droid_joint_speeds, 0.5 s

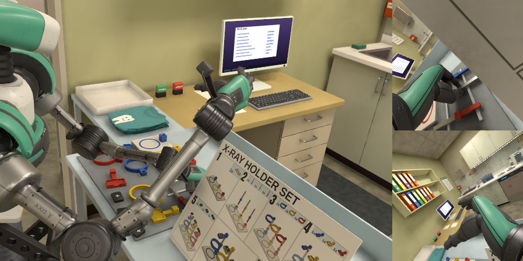R joints 60 34 -19 94 -78 53 -142, 559 -81 1292, -13 98 -16, 94 18 28, 96, tips 15 -12 123, 21 106 124, 4 106 125, -13 107 122, -28 104 102. L joints 41 4 -48 84 -15 -92 59, 567 39 846, 8 17 -98, -93 -33 -14, 0, tips 15 -39 124, 16 -57 125, 6 -44 70, -10 -40 61, -21 -39 55. Torso joints 269. Base. Camera 295 -970 1614, 21 87 -45, 98 -20 8

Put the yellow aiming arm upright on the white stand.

[0.00, 0.00, 0.00, 0.00, 0.00, 0.00, 0.00, 0.00, 0.000, 0.000, 0.000, 0.000, 0.000, 0.000, 0.000, 0.000, 0.000, 0.000, 0.000, 0.000, 0.000, 0.000, 0.000, 0.03, 0.01, 0.04, 0.10, 0.03, -0.08, -0.06, 1.00, 0.000, 0.000, 0.000, 0.000, 0.000, 0.000, 0.000, -0.001, -0.009, 0.000, -0.001, -0.008, -0.002, -0.003, -0.007, 0.000, 0.000, 0.000, 0.000]
